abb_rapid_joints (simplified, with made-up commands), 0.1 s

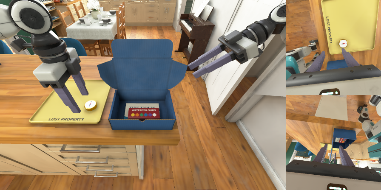R joints 78 49 -57 72 121 -91 -62, 537 -197 176, -1 77 -64, -100 1 3, 50. L joints 109 49 -97 106 104 -93 -34, 437 224 113, 0 0 -100, 100 0 0, 73. Torso joints 391. Base. Head 0 45. Camera 151 0 427, 71 0 -71, 0 -100 0
T_ROB_R: MoveAbsJ [78.1,48.7,-56.9,71.6,121.3,-90.7,-61.7], v10, fine, tool0;
T_ROB_R: g_MoveTo 49.9;
T_ROB_L: MoveAbsJ [109.1,49.4,-97.4,106.3,103.9,-93.2,-33.5], v10, fine, tool0;
T_ROB_L: g_MoveTo 72.6;
Set_torso [390.6];
Set_base [0.0,0.0,0.0];
Set_head [0.0,45.0];

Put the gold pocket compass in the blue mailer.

T_ROB_R: MoveAbsJ [77.9,48.7,-57.0,71.5,121.2,-90.6,-61.8], v10, fine, tool0;
T_ROB_L: MoveAbsJ [106.2,47.0,-99.4,98.1,101.0,-91.0,-39.7], v400, fine, tool0;
T_ROB_L: g_MoveTo 78.1;
Set_torso [391.7];
